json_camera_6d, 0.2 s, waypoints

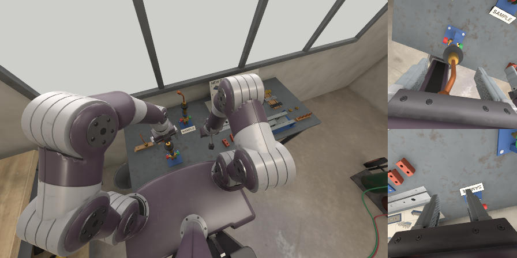R 74 32 799, -7 23 97, -98 19 -11, 51. L -133 62 667, 0 51 86, 85 -46 27, 94. Base. Camera 1724, 0 -50 -86
{"right": {"position": [0.074, 0.032, 0.799], "rotation": [0.211, 0.954, -0.215, -0.975, 0.190, -0.113], "gripper": 0.051}, "left": {"position": [-0.133, 0.062, 0.667], "rotation": [-0.532, -0.731, 0.426, 0.847, -0.457, 0.272], "gripper": 0.094}, "base": [0.000, 0.000, 0.000]}

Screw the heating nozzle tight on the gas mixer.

{"right": {"position": [0.073, 0.032, 0.798], "rotation": [0.211, 0.954, -0.214, -0.975, 0.190, -0.113], "gripper": 0.051}, "left": {"position": [-0.131, 0.059, 0.669], "rotation": [-0.993, -0.106, 0.059, 0.121, -0.855, 0.505], "gripper": 0.094}, "base": [0.000, 0.000, 0.000]}
